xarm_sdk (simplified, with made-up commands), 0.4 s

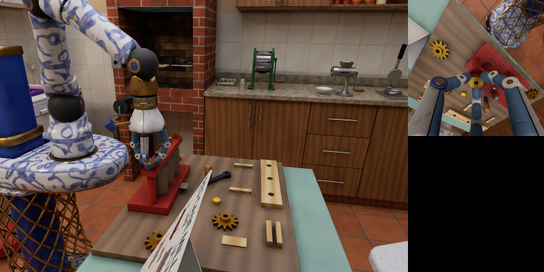R 418 -167 177, 0 0 -100, -21 98 0, 22, tips 0 -19 146, 16 9 146, -17 11 146. Base. Camera 688 -783 496, -18 92 -35, 98 20 1
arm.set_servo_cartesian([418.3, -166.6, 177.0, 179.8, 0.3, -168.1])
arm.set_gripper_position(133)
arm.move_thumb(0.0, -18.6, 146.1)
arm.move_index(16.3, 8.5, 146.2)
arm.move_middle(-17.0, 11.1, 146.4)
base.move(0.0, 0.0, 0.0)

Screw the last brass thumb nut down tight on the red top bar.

arm.set_servo_cartesian([418.7, -167.4, 177.5, 179.8, 0.3, -217.7])
arm.set_gripper_position(38)
arm.move_thumb(0.0, -5.2, 138.9)
arm.move_index(-1.3, 0.0, 135.9)
arm.move_middle(0.4, -2.1, 136.1)
base.move(0.1, -0.2, 0.0)
